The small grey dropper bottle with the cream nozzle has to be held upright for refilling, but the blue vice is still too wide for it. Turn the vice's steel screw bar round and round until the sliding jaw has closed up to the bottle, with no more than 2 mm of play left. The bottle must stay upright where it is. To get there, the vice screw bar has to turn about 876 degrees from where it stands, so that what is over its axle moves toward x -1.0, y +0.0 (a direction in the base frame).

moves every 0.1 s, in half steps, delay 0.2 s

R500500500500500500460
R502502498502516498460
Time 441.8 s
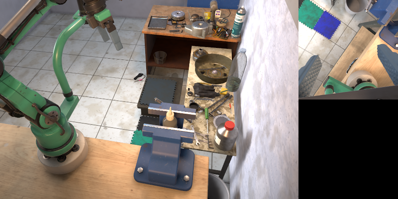C546 R472594395525597496555482418076

R506506494506540494460
R513514491509568491500
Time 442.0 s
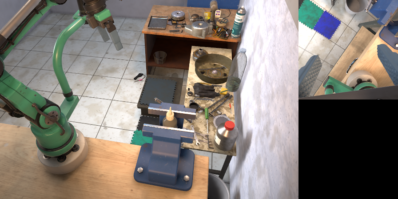C546 R472594395525597496554482418076

R519520487513590487500
R527524488515602483500
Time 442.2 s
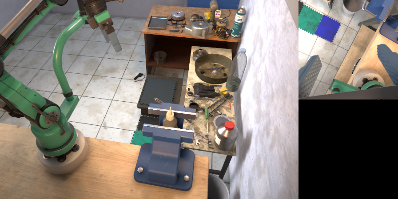C546 R473595394526596494539484409076

R531526490517604481500
R535530492519604477500
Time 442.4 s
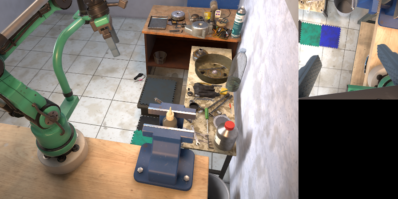C546 R475597393528595489505487401076

R538532494520604475460
R542534497520602473460
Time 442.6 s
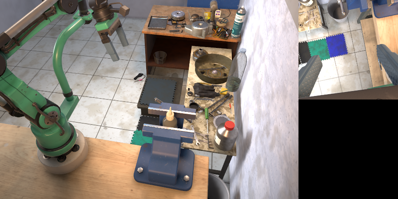C546 R478600392530594484467494406064

R546538497522602469465
R546538497522600467500
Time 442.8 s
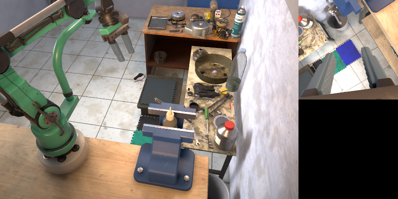C546 R483604391532592479435505424025

R548538499522598465500
R550540501522598463500
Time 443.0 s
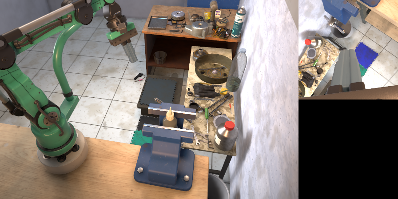C546 R487608391534591474414518453000

R550542501524598461500
R550542501525598457500
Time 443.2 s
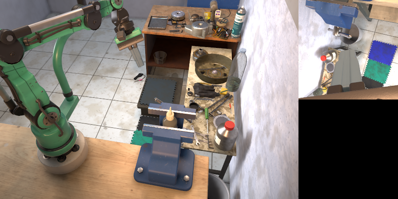C546 R493612391535589469406532486000

R550540503525594455500
R550540503525592453500
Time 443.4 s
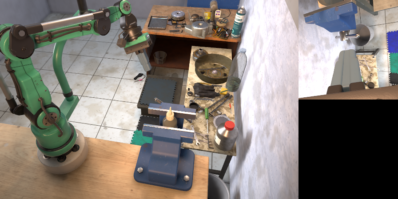C546 R498616391535587464413544522000

R548540501525592451500
R546542501525592448500
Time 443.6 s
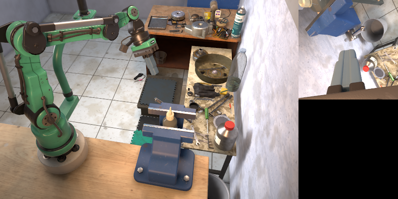C546 R503620391536584459434554552000

R544540501526590446500
R540538501526588444500
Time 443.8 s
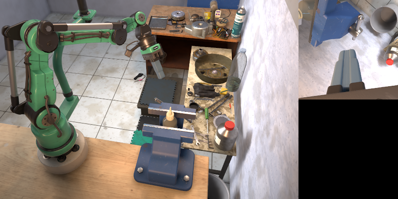C546 R508625391536581454466557575000

R536536500526586444500
R534534498526584440500
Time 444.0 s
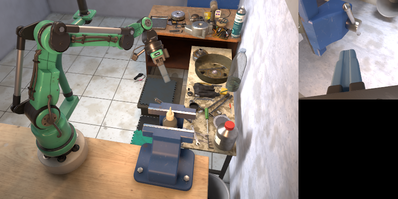C546 R513629391537578449503553585000

R530534498526582438500
R526532496526580436500
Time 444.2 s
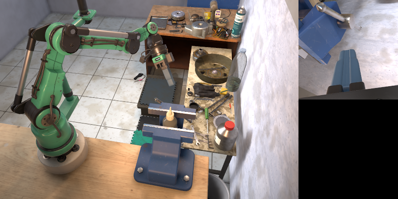C546 R516633391536575445539541582000

R520528495526580434500
R514524493524578431500
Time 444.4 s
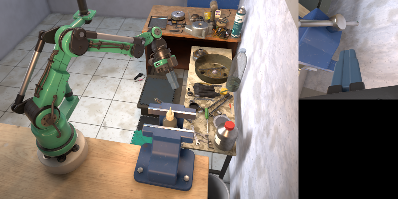C546 R520637391536572441569522569000

R509522491525576429500
R503518488522572431500
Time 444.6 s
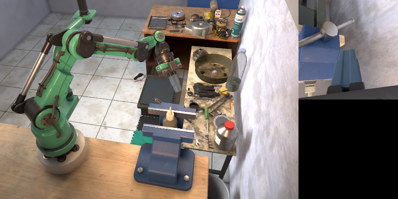C546 R521639390536569437588498547000

R499512490520562437500
R495510492515550449500
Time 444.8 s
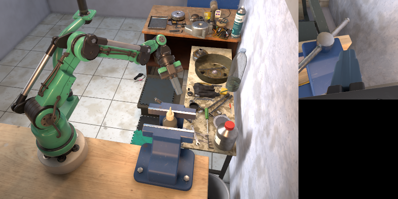C546 R522642389535565433593471520000

R495506492513538459500
R494504496508524474500
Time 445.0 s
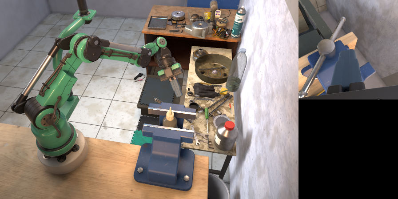C546 R522643388534562429587451499000

hold
R500500500
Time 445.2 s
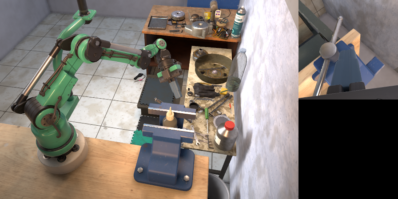C546 R521643387533561428579440486000

R500500500500500500500
hold
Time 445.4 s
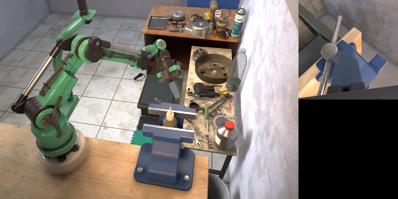C546 R521644387533560427577438484000

R500500500
R485496485
R460492461
R448498463
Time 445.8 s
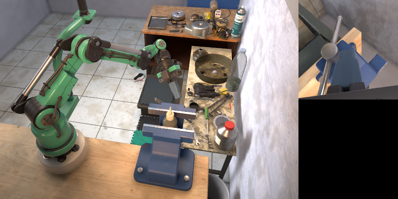C546 R521644387533560427577438484000

R451512485
R454536503
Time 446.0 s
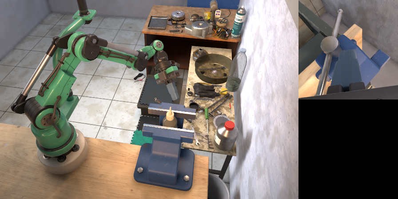C546 R517643383533560427577438484000

R453560509
R465586508502502502500
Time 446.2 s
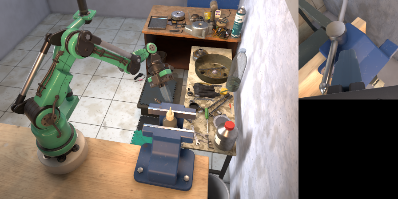C546 R512644381533560427577438484000

R492596499
R531586490
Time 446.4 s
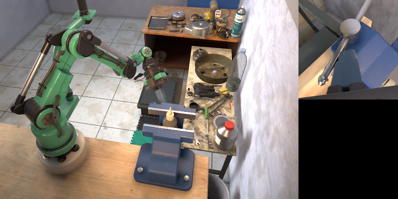C546 R508649382535559427576437485000

R561572484
R581542479
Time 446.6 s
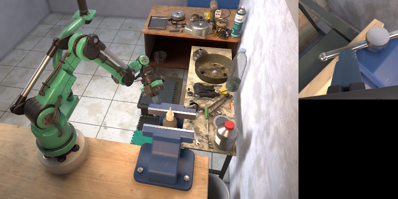C546 R507658382534560427576437484000

R592508476
R586470475
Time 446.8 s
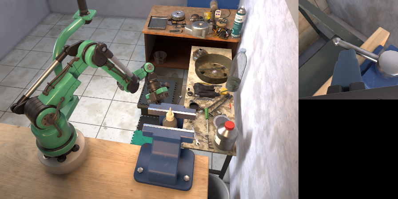C546 R512665381533560427576438484000

R572440478
R545418487
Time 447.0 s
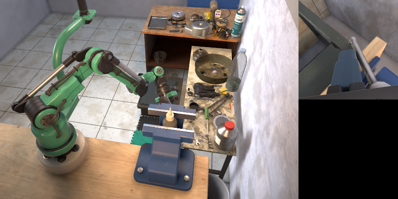C546 R521667379533560427577438484000

R513406491
R476412498
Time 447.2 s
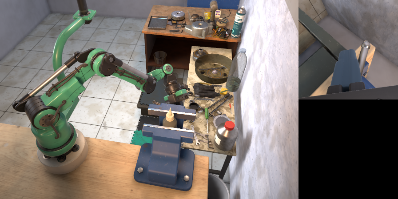C546 R528661378533561427577439483000

R446422505
R421454509
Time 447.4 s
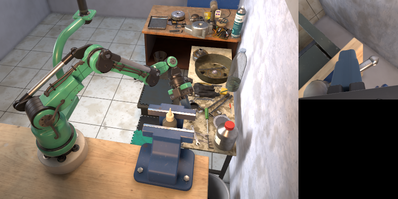C546 R530652377533561428577439483000

R407482512
R409518512
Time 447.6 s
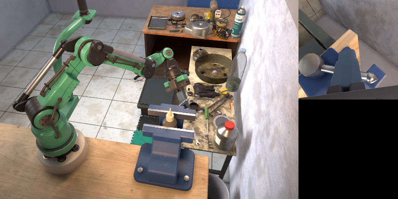C546 R525645378533561428577438483000

R425552511
R449578509
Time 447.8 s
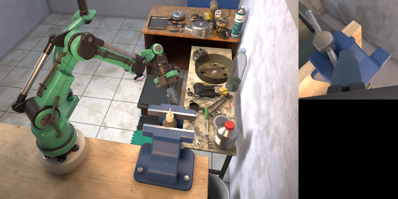C546 R516643379533561428577438483000

R474594504
R514590495
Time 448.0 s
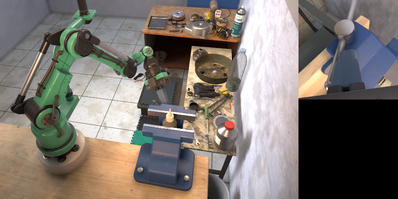C546 R509647380535560428576437484000

R549580487
R573556481
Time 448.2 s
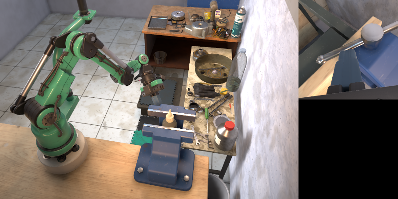C546 R506656381534560427576437484000

R590524476
R588486476
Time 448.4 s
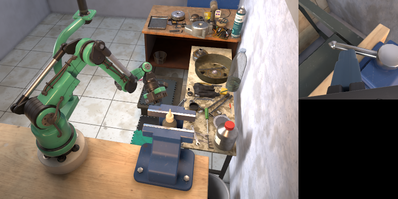C546 R510664380533560427576438484000

R582452477
R555426483
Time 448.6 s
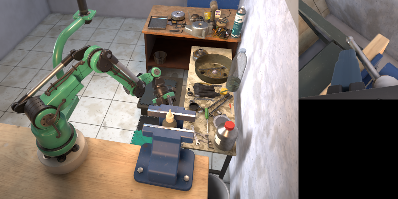C546 R519667378533560427577438484000

R529410490
R490410497
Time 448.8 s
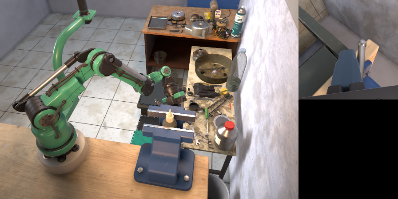C546 R527663376532561427577439483000

R458416503
R429438508
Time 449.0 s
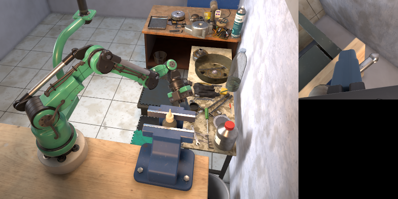C546 R530654375533561428577439483000

R411466510
R409502512
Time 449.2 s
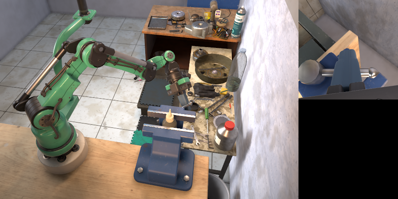C546 R526646376533561428577438483000

R413536513
R437566510
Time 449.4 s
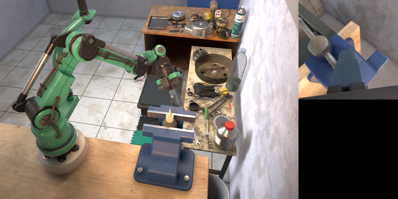C546 R518643377534561428577438483000

R457588507
R496592498
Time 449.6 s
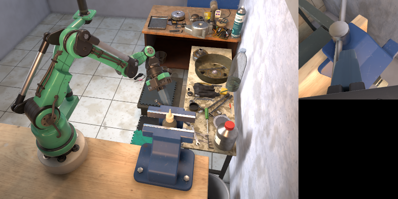C546 R510646379534560428576437484000

R535584490
R555566485
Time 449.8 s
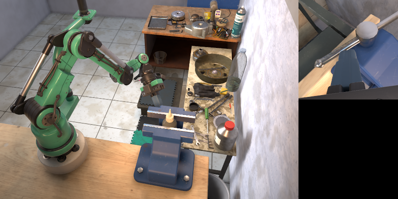C546 R506654380534560427576437484000

R563542482
R559514484
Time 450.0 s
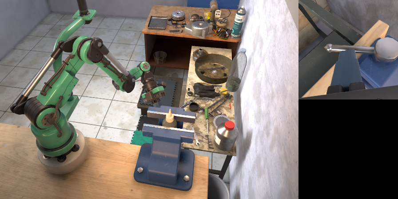C546 R509662379534560427576437484000

R549498487
R539492490
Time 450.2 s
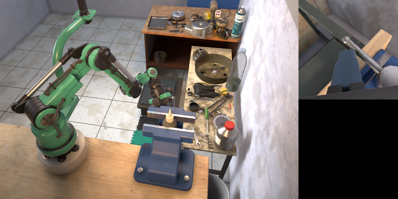C546 R515667377533560427577438484000

R526490494
R516492497
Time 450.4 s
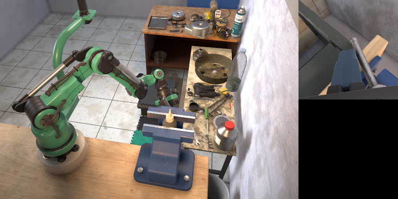C546 R520667376533560427577438483000

R508496499
hold
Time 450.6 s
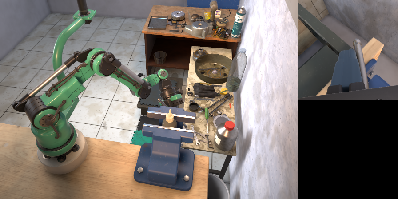C546 R523666375532560427577438483000

hold
R473492522500500500540
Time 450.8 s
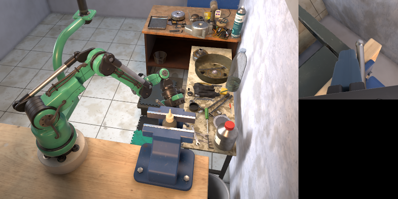C546 R524666375533560427577438483000

R447480547500500500540
R444456561500498500540
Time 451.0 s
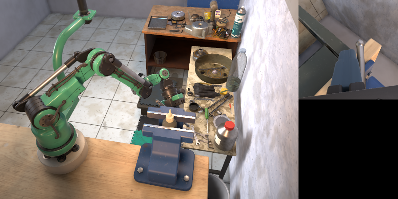C546 R524666375533560427577438483000

R454434565500500500540
R468420560500500500540
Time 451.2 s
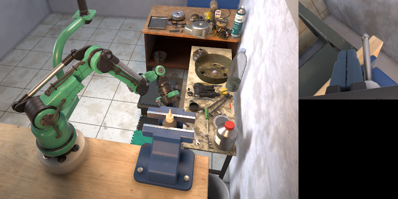C546 R519664380533560427577438484011

R478412555500500500526
R487426539
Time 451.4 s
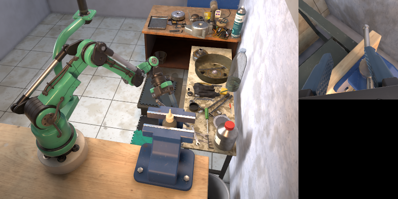C546 R514657386533560427577438484050

R490444527
R495470514
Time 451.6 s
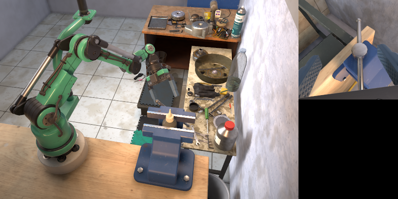C546 R511648392533560428577438484076

hold
hold
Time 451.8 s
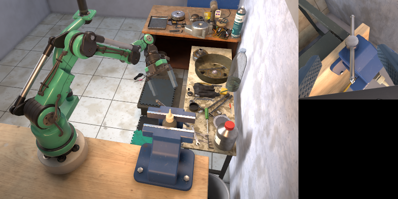C546 R510642395533561428577438484076

hold
hold
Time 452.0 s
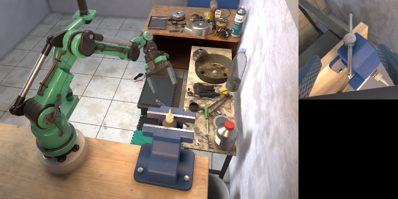C546 R510641396533560428577438484076

hold
hold
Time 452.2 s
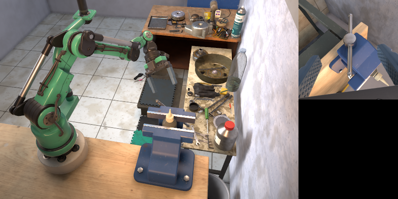C546 R510641396533560428577438484076

hold
hold
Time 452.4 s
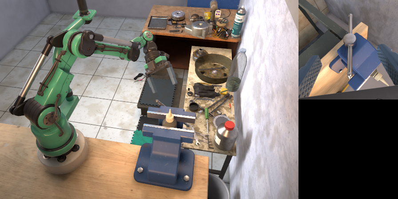C546 R510641396533560427577438484076

hold
hold
